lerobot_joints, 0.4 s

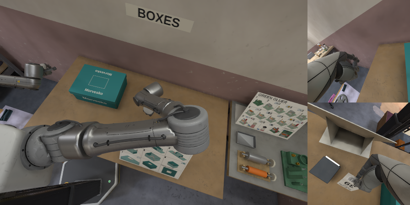R joints 44 115 -85 134 82 -48 -107, 325 -599 251, 45 -37 -81, -62 53 -58, 0, tips 17 42 133, 18 54 135, 7 49 67, -11 47 60. L joints 64 41 -89 112 29 -91 123, 614 103 206, 6 0 -100, -87 -49 -5, 0, tips 27 -86 102, 31 -119 131, 5 -44 70, -11 -40 63. Torso joints 869. Base. Camera -40 -491 1062, 44 -11 -89, -7 -99 9
{"right_j1.pos": 44.0, "right_j2.pos": 115.3, "right_j3.pos": -84.5, "right_j4.pos": 134.0, "right_j5.pos": 81.8, "right_j6.pos": -47.9, "right_j7.pos": -107.0, "right_grip.pos": 0, "right_thumb_x.pos": 17.2, "right_thumb_y.pos": 41.9, "right_thumb_z.pos": 133.3, "right_index_x.pos": 18.2, "right_index_y.pos": 54.4, "right_index_z.pos": 134.7, "right_middle_x.pos": 6.8, "right_middle_y.pos": 48.7, "right_middle_z.pos": 67.4, "right_ring_x.pos": -10.7, "right_ring_y.pos": 47.0, "right_ring_z.pos": 59.8, "left_j1.pos": 63.6, "left_j2.pos": 40.7, "left_j3.pos": -89.1, "left_j4.pos": 111.5, "left_j5.pos": 29.5, "left_j6.pos": -91.1, "left_j7.pos": 123.3, "left_grip.pos": 0, "left_thumb_x.pos": 27.3, "left_thumb_y.pos": -85.5, "left_thumb_z.pos": 101.7, "left_index_x.pos": 31.1, "left_index_y.pos": -118.6, "left_index_z.pos": 130.9, "left_middle_x.pos": 5.4, "left_middle_y.pos": -43.6, "left_middle_z.pos": 70.3, "left_ring_x.pos": -10.9, "left_ring_y.pos": -40.2, "left_ring_z.pos": 63.5, "t1.pos": 869.3, "forward.pos": 0.0, "left.pos": 0.0, "turn_left.pos": 0.0}

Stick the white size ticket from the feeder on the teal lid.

{"right_j1.pos": 47.7, "right_j2.pos": 105.5, "right_j3.pos": -79.5, "right_j4.pos": 131.1, "right_j5.pos": 81.5, "right_j6.pos": -56.2, "right_j7.pos": -88.1, "right_grip.pos": 0, "right_thumb_x.pos": 16.2, "right_thumb_y.pos": 50.5, "right_thumb_z.pos": 130.4, "right_index_x.pos": 19.2, "right_index_y.pos": 46.3, "right_index_z.pos": 131.7, "right_middle_x.pos": 6.8, "right_middle_y.pos": 48.3, "right_middle_z.pos": 67.6, "right_ring_x.pos": -10.7, "right_ring_y.pos": 46.4, "right_ring_z.pos": 60.2, "left_j1.pos": 64.4, "left_j2.pos": 38.7, "left_j3.pos": -89.9, "left_j4.pos": 114.0, "left_j5.pos": 27.6, "left_j6.pos": -92.3, "left_j7.pos": 122.0, "left_grip.pos": 0, "left_thumb_x.pos": 27.3, "left_thumb_y.pos": -85.6, "left_thumb_z.pos": 102.4, "left_index_x.pos": 31.2, "left_index_y.pos": -118.6, "left_index_z.pos": 131.0, "left_middle_x.pos": 5.7, "left_middle_y.pos": -43.3, "left_middle_z.pos": 69.9, "left_ring_x.pos": -10.8, "left_ring_y.pos": -40.2, "left_ring_z.pos": 63.4, "t1.pos": 869.2, "forward.pos": -0.1, "left.pos": -0.3, "turn_left.pos": 0.1}
